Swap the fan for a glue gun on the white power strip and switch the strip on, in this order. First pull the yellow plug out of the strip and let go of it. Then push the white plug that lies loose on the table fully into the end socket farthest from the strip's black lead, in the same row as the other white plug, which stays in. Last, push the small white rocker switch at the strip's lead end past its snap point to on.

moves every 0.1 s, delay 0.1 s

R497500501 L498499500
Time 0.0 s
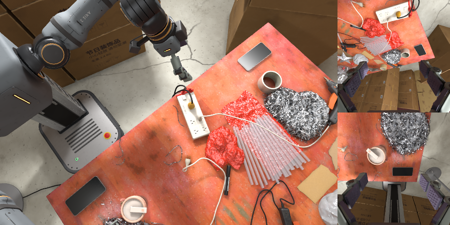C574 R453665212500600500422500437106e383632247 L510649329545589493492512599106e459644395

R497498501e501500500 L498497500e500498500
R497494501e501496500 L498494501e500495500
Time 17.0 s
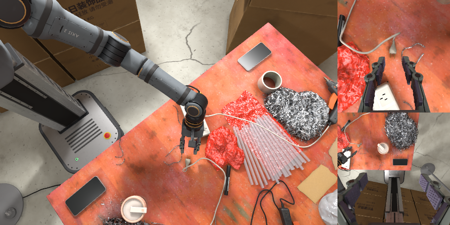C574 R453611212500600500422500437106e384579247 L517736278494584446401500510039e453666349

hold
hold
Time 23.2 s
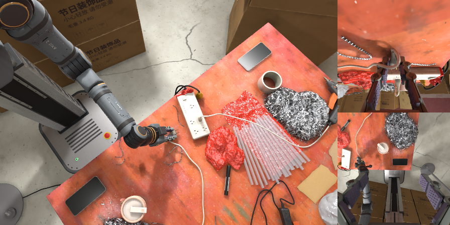C574 R453611212500600500422500437106e384580247 L499747296562576521468500595021e414682344

L497503502508507477500
L497503502507507477500
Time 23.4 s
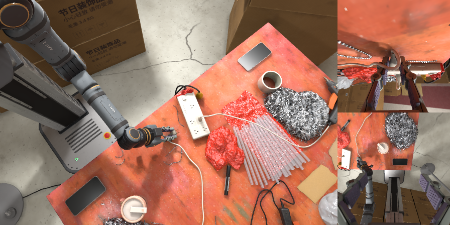C574 R453611211500600500422500437106e384580247 L499747296570568521471500596021e410682344

L497503501506506479500
L497503501505505482490
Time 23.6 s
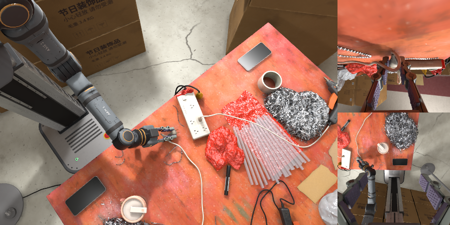C574 R453611212500600500422500437106e384580247 L499747296581556521475501597021e407682343

L498502501504504488500
hold
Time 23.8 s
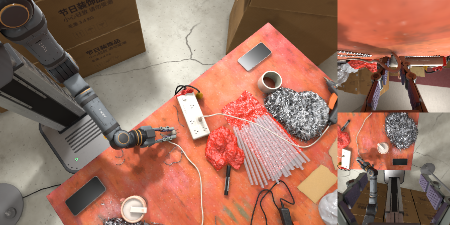C574 R453611211500600500422500437106e384580247 L498747296584550520477500597021e405682342

L499502501
hold
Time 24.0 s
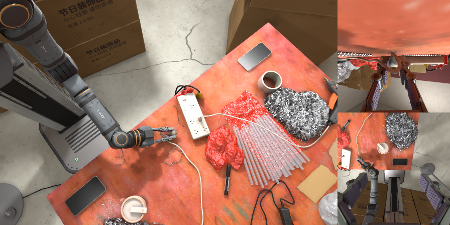C574 R453611211500600500422500437106e384580247 L498747296585549519478500597021e405682342

hold
L499491502499499500500
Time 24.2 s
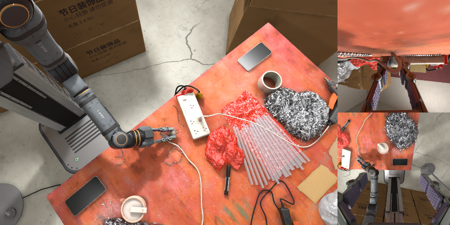C574 R453611212500600500422500437106e384580247 L498747296585548519478500597021e405682342

L500479502498498500500
L502472501491494498500
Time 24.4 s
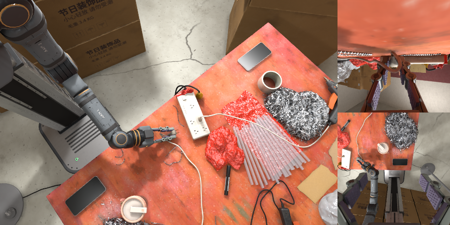C574 R453612211500600500422500437106e384580247 L498745296585549520477501597021e404683343

L504470500482489496500
L506473500473483493500
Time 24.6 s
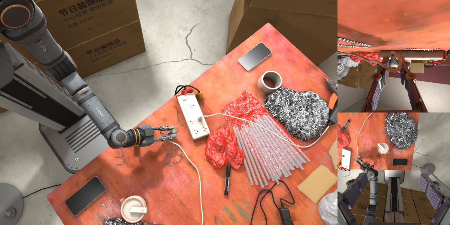C574 R453611212500600500422500437106e384580247 L499740296585549520472509596021e403683344

L508475500467479492500
L510477499464477491500
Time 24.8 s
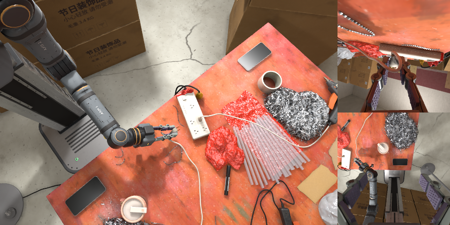C574 R453611212500600500422500437106e384580247 L500736296584549521462527588021e403683345

L510478499462476490500
L510479499462475490500
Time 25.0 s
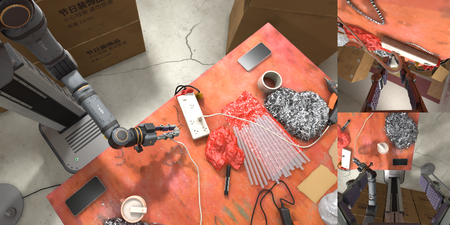C574 R453611212500600500422500437106e384580247 L502732296584550521453548574021e405683345

L511480500462475490500
L511482500462475490500
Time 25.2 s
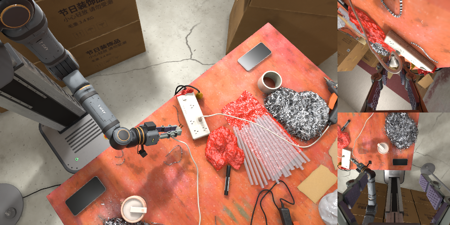C574 R453611212500600500422500437106e384580247 L504729296584550523447565554021e406683344

L512484501462475489500
L512487501462475489500
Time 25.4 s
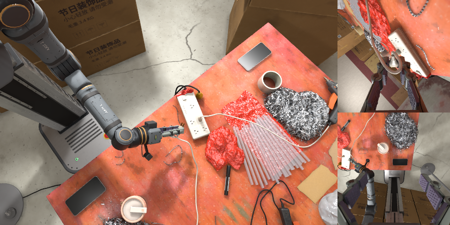C574 R453611212500600500422500437106e384580247 L506727296583550524445578530021e408683344

L513488501463475489500
L514491501463475489500
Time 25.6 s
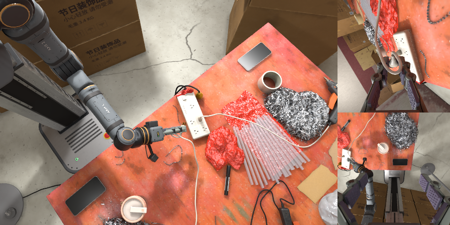C574 R453611212500600500422500437106e384580247 L509725296583550525447585504021e410682344

L514493501463475489500
L515496502462475489500
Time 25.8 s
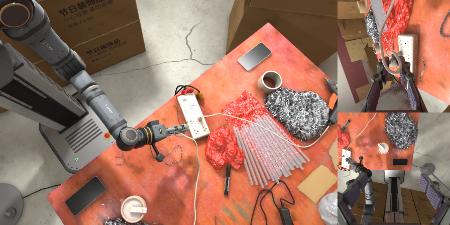C574 R453611212500600500422500437106e384580247 L511724296582551526454586478021e413682343

L516498502462475489500
L517499502463475488500
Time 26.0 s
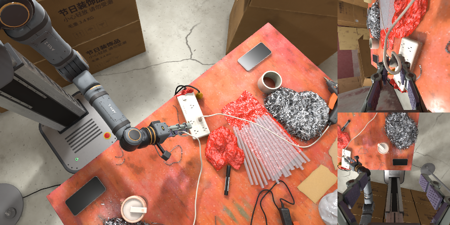C574 R453611212500600500422500437106e384580247 L515723296581552527467578447021e416682343

L517502502463474488500
L517503503463474488500
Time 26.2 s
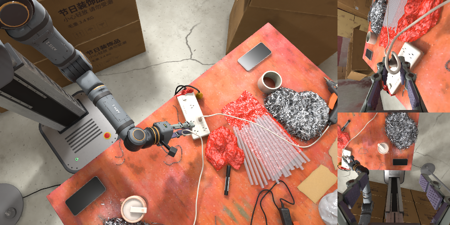C574 R453611212500600500422500437106e384580247 L517724296581552528478570432021e419681342

L517506503463474488500
L518507503463474487500
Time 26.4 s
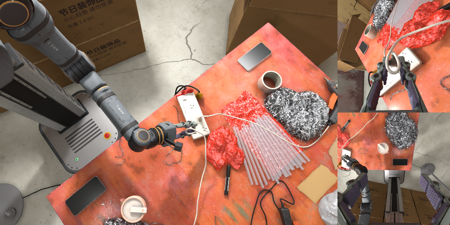C574 R453611212500600500422500437106e384579247 L521725297580552529494555417021e422681341

L518508503464475487500
L518508503466476488500
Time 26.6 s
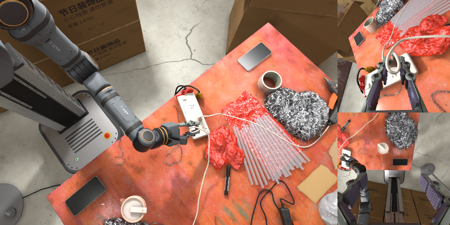C574 R453611212500600500422500437106e384579247 L524727297580553530511536407021e425680340

L517509503470479490500
L516511504478485493500
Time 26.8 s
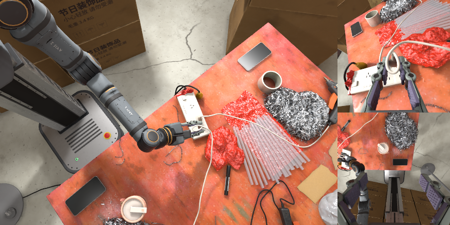C574 R453611212500600500422500437106e384579247 L527728298579553530525517405021e428679339

L515512505486490495500
L511509504
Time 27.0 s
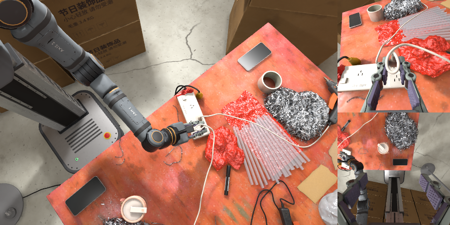C574 R453611211500600500422500437106e384579247 L530731299579554531532506406021e430678337

L505504503497498499500
L500500501
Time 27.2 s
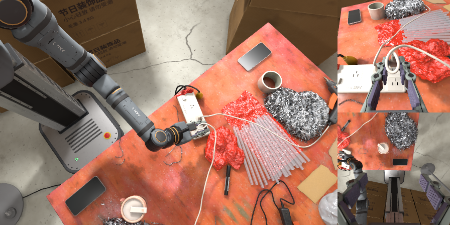C574 R454611212500600500422500437106e384579247 L532732299579554531534504406021e432677337

hold
hold
